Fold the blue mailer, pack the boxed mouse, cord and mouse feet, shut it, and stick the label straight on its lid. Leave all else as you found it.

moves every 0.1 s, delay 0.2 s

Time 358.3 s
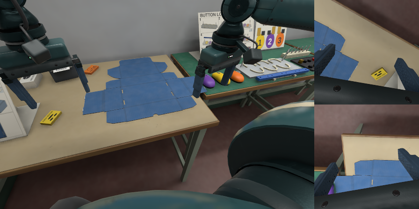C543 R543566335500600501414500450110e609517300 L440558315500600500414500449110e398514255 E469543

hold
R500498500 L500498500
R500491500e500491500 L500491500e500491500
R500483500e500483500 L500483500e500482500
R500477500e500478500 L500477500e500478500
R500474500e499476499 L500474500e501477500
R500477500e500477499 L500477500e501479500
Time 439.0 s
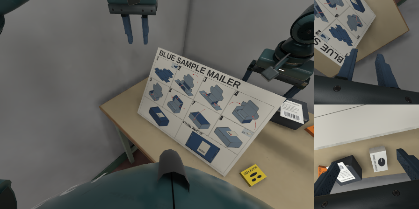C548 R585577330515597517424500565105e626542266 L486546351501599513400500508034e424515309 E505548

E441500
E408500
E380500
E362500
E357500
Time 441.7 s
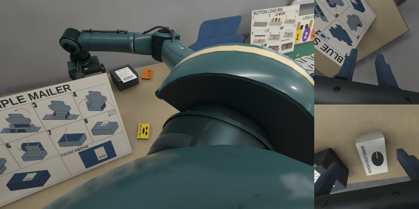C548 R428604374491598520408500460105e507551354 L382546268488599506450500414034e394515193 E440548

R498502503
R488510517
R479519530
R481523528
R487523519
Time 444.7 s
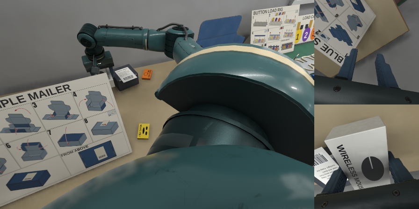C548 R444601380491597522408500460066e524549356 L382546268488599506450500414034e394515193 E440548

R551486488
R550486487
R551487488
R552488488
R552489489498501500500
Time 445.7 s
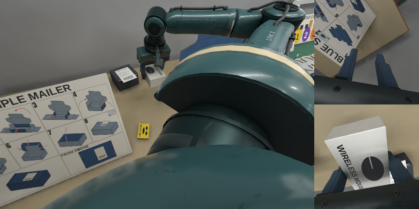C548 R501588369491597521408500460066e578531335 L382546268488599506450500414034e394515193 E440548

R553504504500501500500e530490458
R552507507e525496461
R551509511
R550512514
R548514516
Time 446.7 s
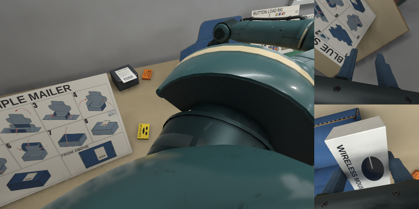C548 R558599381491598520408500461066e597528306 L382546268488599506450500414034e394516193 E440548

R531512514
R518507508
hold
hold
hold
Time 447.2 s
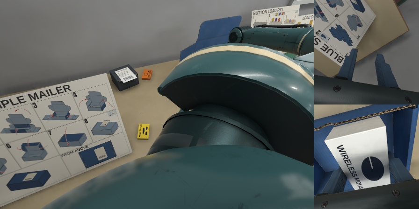C548 R572605387492598520408500461066e597531307 L382546268488599506450500414034e394516193 E440548

R494515508500501501500
R489531516
R491539515500501500500
R496537507
R499528502e496512509
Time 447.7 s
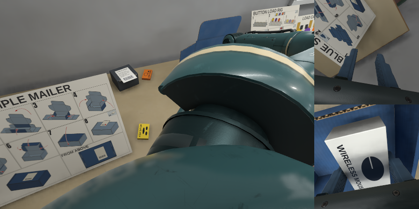C548 R568616392491598520407500462066e594535314 L383546268488599506450500414034e394515193 E440548

R500518500501500500517
R500508500
hold
hold
hold
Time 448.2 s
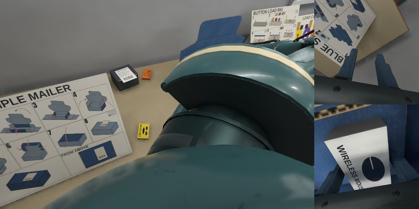C548 R568625393491597521407500462083e593538317 L382546268488599506450500414034e394515193 E440548

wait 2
R497478498
R494456496500501500500
R488453494500505500500
R481460494499509500500
R472470493499511500500e499490500
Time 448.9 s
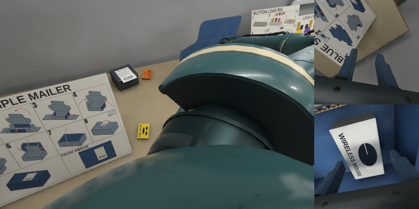C548 R565610392492597522406500466083e595532313 L382546268488599506450500414034e394515194 E440548

R465479491500513500503e496494506
R458490490500515500500e492496514
R452499491499516500500e488499522
R448504493500517500500e483503529
R448507495500517500500
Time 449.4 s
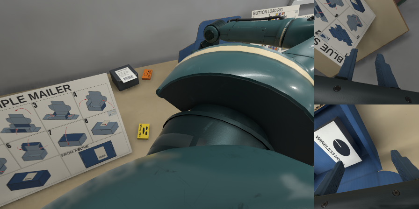C548 R542601387499597522400500494086e591529318 L383546268488599506450500414034e394515193 E440548

R449508501500515500500
R450508508500511500500
R451507518500506500500
R455507527
R459507532
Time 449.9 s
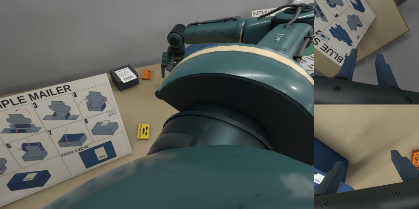C548 R516605390504597522401500514086e575534338 L382547268488599506450500414034e394516193 E440548

R461507535
R462508538
R463507539501499500500
R467507536
R472505531
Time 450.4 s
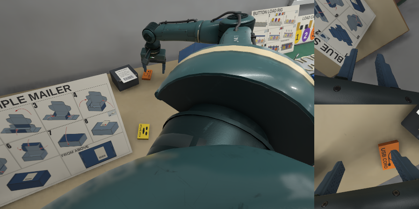C548 R492610411504598521401501515086e551542353 L382547268488599506450500414034e394516193 E440548

R484502519
R495500507
hold
R501500500501500500500
hold
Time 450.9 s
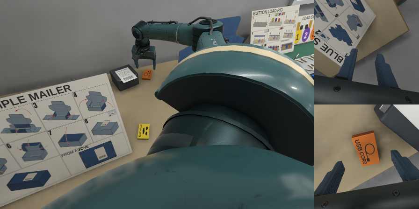C548 R486612417503598522401500514086e539545356 L382547268488599506450500414034e394516193 E440548

hold
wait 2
R500499501
R501499501
hold
hold
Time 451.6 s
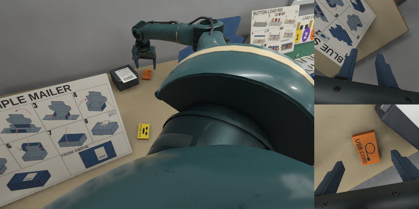C548 R486612418504597522401500514086e539545356 L382547268488599506450500414034e394516193 E440548

hold
R501513510
R501526518500499500500
R501529516
R501526510e486507500
R501522504
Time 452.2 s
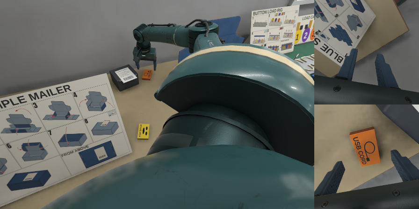C548 R487621423503598522401500514086e533549356 L383547268488599506450500414034e394516193 E440548

R499517502
R500511500
hold
R501500500
R500500500500500500460
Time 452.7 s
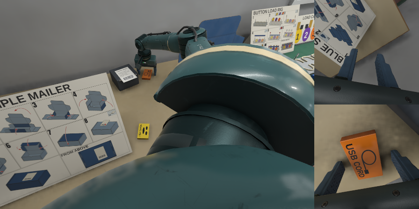C548 R487628424503598522401500514086e530551356 L382546268488599506450500414034e394515193 E440548

R500500500500500500460
R500500500500500500460
hold
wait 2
R500500500500500500464
hold
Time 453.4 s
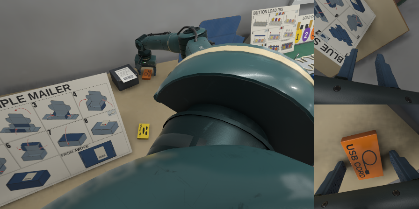C548 R487628424503598522401500514072e530551356 L382546268488599506450500414034e394515193 E440548

hold
hold
R500499499
R504491494
R509483486
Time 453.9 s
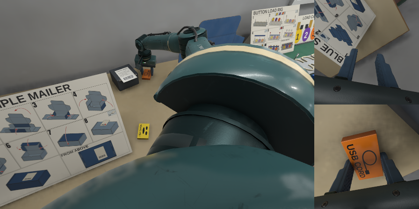C548 R487628424503598522401500514048e530551356 L382546268488599506450500414034e394515193 E440548

R516481473500500500490
R522482463
R527484459
R530486459
R532486460498499500500
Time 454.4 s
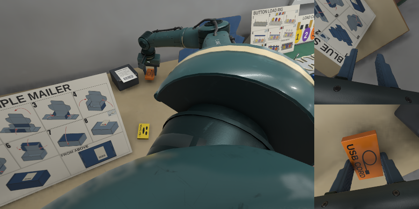C548 R495619411503597523401500513048e552542352 L382546268488599506450500414034e394515193 E440548

R533485463498498500500
R536484467499495500500
R539484470499493500500
R541484475499492500500e539484465
R543484480499492500500e535486463
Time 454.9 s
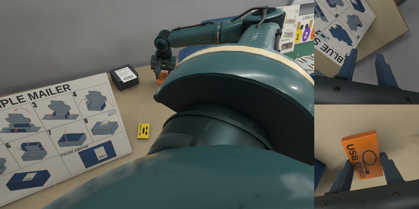C548 R516609390502597523400500506048e575532338 L382546268488599506450500414034e394515193 E440548

R546485486499492500500e532488461
R548486492499491500500e526487462
R549489498500491501500e521491465
R549493503500492500500
R549497509500492500500
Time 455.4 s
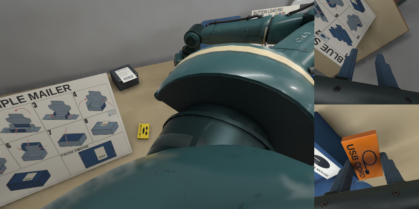C548 R539601383498597522400500491048e591526317 L382546268488599506450500414034e394515193 E440548

R548501514500492500500
R547504518500492500500
R546506520500492499500
R545508522501492499500e500515505
R544509523501492499500
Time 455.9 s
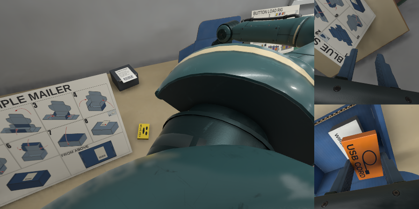C548 R569602391494598521403500474048e595527310 L382546268488599506450500414034e394515193 E440548

R541509523500492500500
R535507520500493500500
R521504512
hold
R500500500501500499500
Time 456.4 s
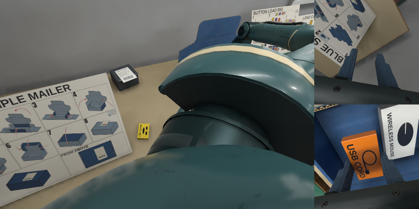C548 R588606400491598520407499463048e593535316 L382546268488599506450500414034e394515193 E440548

hold
R500500500
R499503500
R498518500500501500500
R497534500
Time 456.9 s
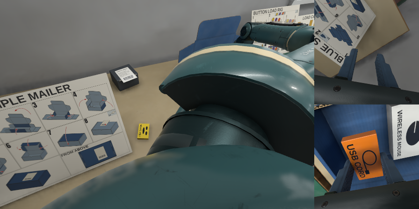C548 R588606401492597521407500463048e593535316 L382546268488599506450500414034e394515193 E440548

R498540500500501500500
R499538500500501500500
R499528500
R499518500500500500517
R501508499
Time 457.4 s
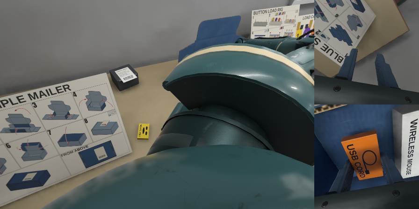C548 R588624401492597521406500465048e591542320 L382546268488599506450500414034e394515193 E440548

R502505499
hold
hold
hold
R498486497499494500500
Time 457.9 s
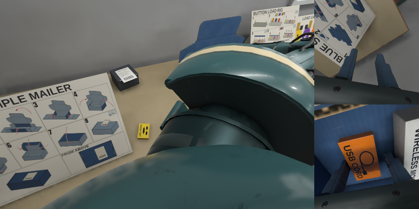C548 R587626401493597521406501465064e591542321 L383546268488599507450500414034e394515194 E440548

R491469493498489499495
R479461487498486499500
R469464483499485499491
R463471481499485500500
R460477479498485500497
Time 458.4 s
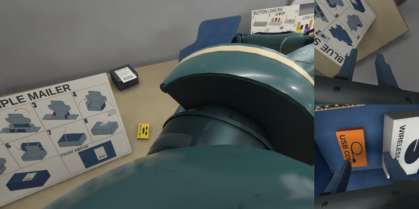C548 R576610395490598517417502444055e594534315 L382546268488599506450500414034e394515194 E440548

R458480478498485499500e502493495
R457483477498485499496
R456486477498485499500
R456489477498485499497
R455491477498485499500
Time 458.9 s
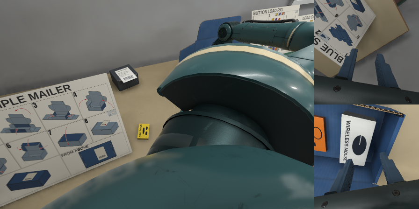C548 R555601384489599512434501425048e595529312 L382546268488599506450500414034e394515193 E440548

R455492477498486499500
R455493477499492500500e494503512
R454494477499497500500
R454494477
R455495477
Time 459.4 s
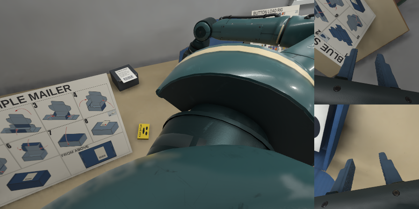C548 R529597371489599507450501413045e591529318 L382547268488599506450500414034e394516193 E440548

R455495477
R455495477
R455494477
R456494477e473511529
R459494479e472513528
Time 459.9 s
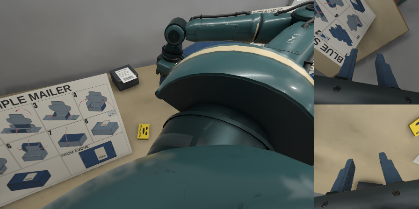C548 R504594358488599507450500414045e582531332 L382547268488599506450499414034e394516193 E440548

R464494482
R479496489
hold
hold
hold
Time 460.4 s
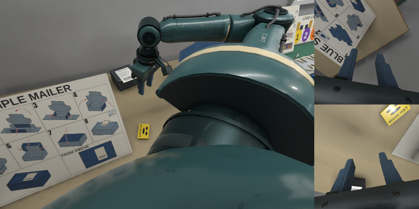C548 R489592351488599507450500414045e571535342 L383547268488599506450500414034e394516193 E440548

hold
B498497497
B496492493
B493487488
B490482483
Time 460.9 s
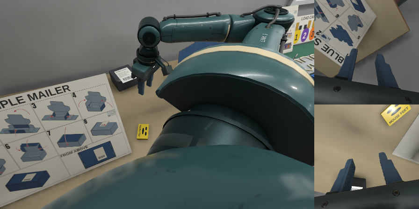C548 R489592351488599507450500414045e570535342 L382547268488599507450500414034e394516193 E440548

B488478478
B486474474
B484471472
B482468469
B481467467
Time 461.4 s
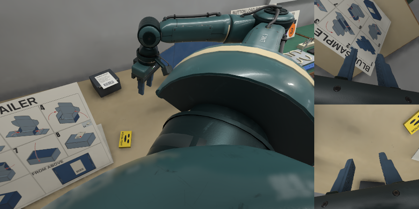C548 R489592351488599507450500414045e571535342 L383547268488599506450500414034e394516193 E440548

B480466466
B480465465
B480465466
B481467468
B482469469
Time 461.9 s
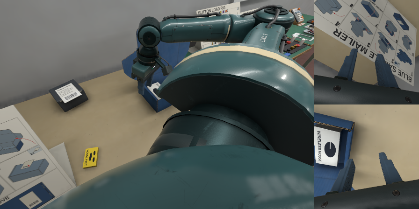C548 R489592351488599507450500414045e571535342 L382546268488599506450499414034e394516193 E440548

B484472471
B486475475
B489479480
B491483484
B494488488
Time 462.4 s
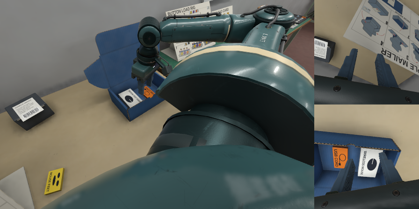C548 R489592351488599507450499414045e569535342 L382546268488599506450499414034e393516192 E440548

B496493493
hold
B500497497
B499492493
R500501501 B498486488
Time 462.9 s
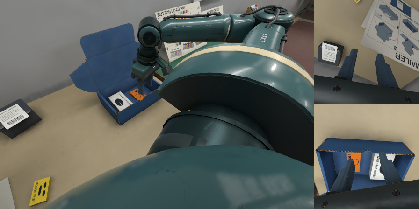C548 R489592351488599507450500414045e571535342 L382547268488599506450500413034e394516194 E440548

B497481484
B497477481
B496474478
B495471475
B495468472
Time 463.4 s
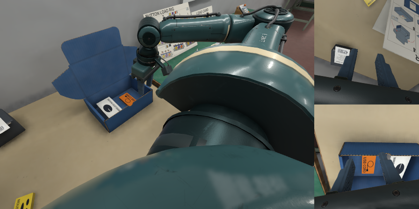C548 R489592351488599507450500414045e571535342 L383547268488599506450500414034e394516193 E440548

B495466470
B495465470
B494464469
B494464469
B494465469
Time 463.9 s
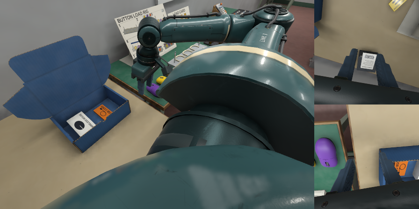C548 R489592351488599507450500414045e568535341 L383547268488599506450500414034e393516190 E440548

B495466470
B495468472
B495471475
B496474477
B497477480
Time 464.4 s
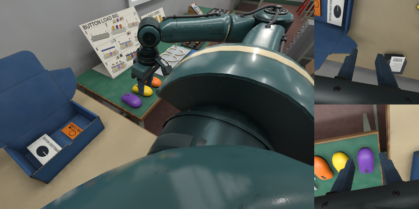C548 R489592351488599507450500414045e569535341 L382546268488599506450499414034e393516191 E440548

B498481484
B498485487
B498490491
B499495496
hold
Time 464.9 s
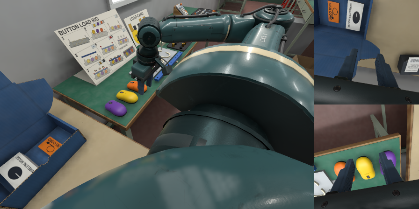C548 R489592351488599507450499414045e570535342 L382546268488599506450499414034e394515193 E440548

hold
hold
hold
hold
hold
E502500
